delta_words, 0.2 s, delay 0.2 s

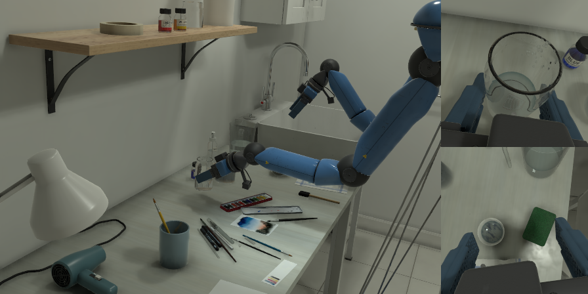R 326 470 1947, -54 84 9, 17 0 99, 94. L -14 635 1601, -70 56 44, 53 -1 85, 63. Camera 716, 2 31 95, 100 -6 0

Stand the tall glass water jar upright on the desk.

R right 0 L left 41 down 22 near 12 ccw 5 close 10
